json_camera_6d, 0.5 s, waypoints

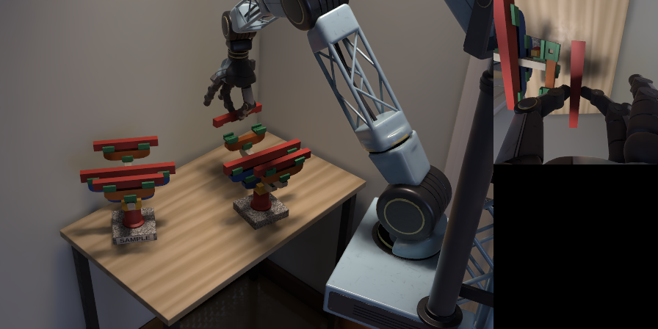R -32 -162 1928, -4 82 57, -68 -44 59, 13, tips 0 -20 175, 30 102 173, 0 16 177, -30 103 173. Camera 1226, 1 -83 -56
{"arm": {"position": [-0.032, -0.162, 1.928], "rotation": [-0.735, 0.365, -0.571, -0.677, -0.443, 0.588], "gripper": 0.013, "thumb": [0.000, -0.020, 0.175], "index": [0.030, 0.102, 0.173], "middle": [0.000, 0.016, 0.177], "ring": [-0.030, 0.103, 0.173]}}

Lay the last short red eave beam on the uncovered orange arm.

{"arm": {"position": [-0.010, -0.125, 1.886], "rotation": [-0.842, 0.291, -0.454, -0.539, -0.506, 0.673], "gripper": 0.000, "thumb": [0.000, -0.001, 0.167], "index": [0.030, 0.095, 0.176], "middle": [0.000, -0.015, 0.162], "ring": [-0.030, 0.108, 0.170]}}
